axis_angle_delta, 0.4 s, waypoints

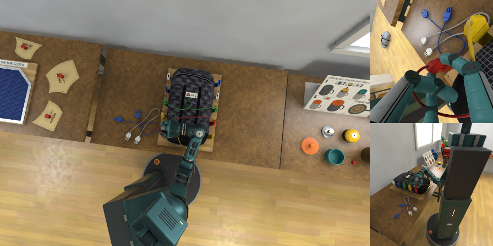R 90 376 182, -70 29 -65, 60 -23 -76, 36, tips 0 29 107, 22 13 157, -21 12 157. Base. Camera 205 205 1524, 2 12 -99, 96 -28 -1

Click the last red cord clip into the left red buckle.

position: 0.0 0.0 -1.7; rotation: -0.43 -0.82 -0.37 0.1; gripper: 2.1; thumb: 0.0 0.0 0.0; index: -1.9 -1.1 -0.8; middle: 1.9 -1.0 -0.8
base: 0.0 0.0 0.0
